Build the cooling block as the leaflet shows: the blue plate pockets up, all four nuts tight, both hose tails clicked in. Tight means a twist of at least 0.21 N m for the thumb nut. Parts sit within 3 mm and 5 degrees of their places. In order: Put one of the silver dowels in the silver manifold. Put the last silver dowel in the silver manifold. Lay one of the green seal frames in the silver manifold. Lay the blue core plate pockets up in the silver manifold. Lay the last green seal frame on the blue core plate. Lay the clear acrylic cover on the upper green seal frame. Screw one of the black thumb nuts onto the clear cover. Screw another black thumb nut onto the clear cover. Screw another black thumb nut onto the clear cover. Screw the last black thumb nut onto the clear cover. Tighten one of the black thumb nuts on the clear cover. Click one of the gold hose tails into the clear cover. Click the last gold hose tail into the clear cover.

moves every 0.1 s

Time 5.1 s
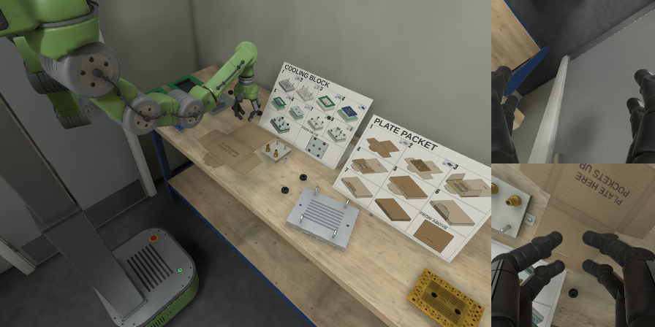C546 R500673484500600500404500527021t518482647i518518646m482518646r482482646e452626425 L316691521501600500401501484126t518574647i518426647m482426647r482574647e345652454

L472508478500512501500
L481506484500508501500
L487504489500505501500
L491502492500504501500
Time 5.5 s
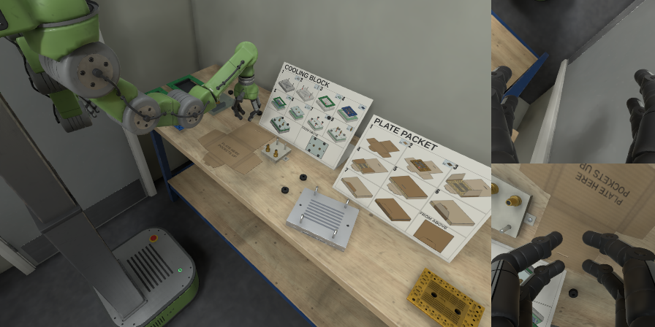C546 R500673484500600500404500527021t518482647i518518646m482518646r482482646e452626425 L307694514501600500400501498126t518574647i518426647m482426647r482574647e347653452

L493501493499503501500
L495501495
L498500498500501500500
hold
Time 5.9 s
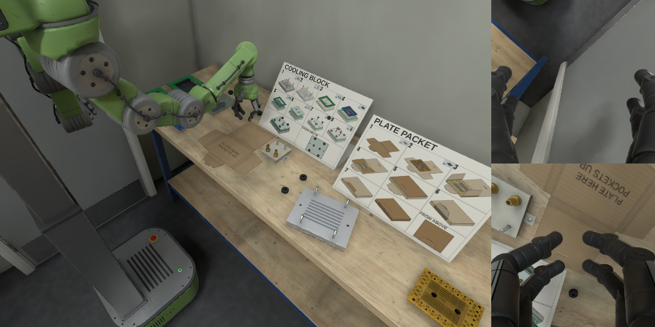C546 R500673484500600500404500527021t518482647i518518646m482518646r482482646e452626425 L305694512500600499400500501126t518574647i518426647m482426647r482574647e347653451

hold
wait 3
R499499498 L500499498
R499499497
hold
